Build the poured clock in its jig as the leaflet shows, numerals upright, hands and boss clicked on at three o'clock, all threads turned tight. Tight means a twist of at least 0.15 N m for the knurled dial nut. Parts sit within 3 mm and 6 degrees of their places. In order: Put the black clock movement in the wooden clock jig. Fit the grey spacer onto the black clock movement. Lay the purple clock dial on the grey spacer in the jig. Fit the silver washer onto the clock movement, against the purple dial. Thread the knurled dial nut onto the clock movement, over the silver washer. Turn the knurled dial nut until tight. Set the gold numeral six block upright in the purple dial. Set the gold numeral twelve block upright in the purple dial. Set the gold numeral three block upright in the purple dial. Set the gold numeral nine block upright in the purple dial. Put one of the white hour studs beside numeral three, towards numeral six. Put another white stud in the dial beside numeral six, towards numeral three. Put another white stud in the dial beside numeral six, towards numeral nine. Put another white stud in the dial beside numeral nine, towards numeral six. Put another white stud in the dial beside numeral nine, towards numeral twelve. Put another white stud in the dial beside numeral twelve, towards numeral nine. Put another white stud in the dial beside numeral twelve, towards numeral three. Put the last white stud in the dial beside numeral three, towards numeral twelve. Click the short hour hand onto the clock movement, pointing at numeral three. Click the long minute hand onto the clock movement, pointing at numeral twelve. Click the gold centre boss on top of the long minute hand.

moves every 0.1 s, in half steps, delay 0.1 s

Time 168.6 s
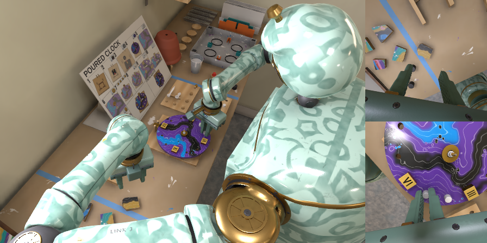C549 R538701419500600501427500568011e590639468 L480677351500600500592500538050e455614283

hold
hold
R501494498
R501480498
R506472511
R520472536
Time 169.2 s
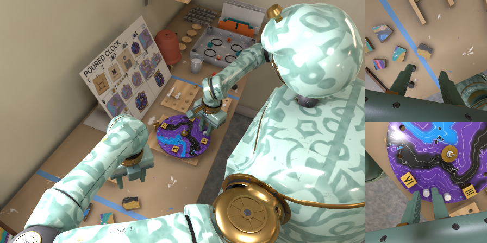C549 R538698419500600501427500568021e590639468 L480677351500600500592500538050e455614283

R531476561
R540484577
R545492584
R545498586
R545504586
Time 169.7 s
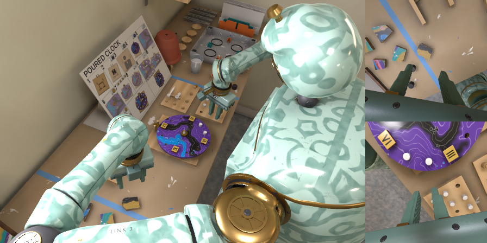C549 R547694437500600500427500568021e608629471 L480677351500600500592500538050e455614283

R545508584
R545514584500500500500
R544522583
R536530569
R523534544500500500500
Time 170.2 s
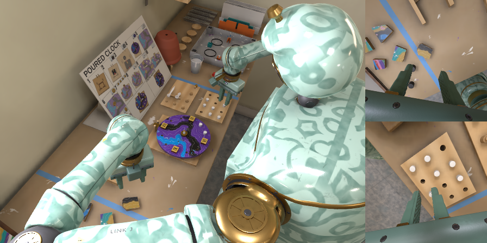C549 R559698460500600500427500568021e626620469 L480677351500600500592500538050e455614283

R511530520
R504516506
hold
hold
R501512498
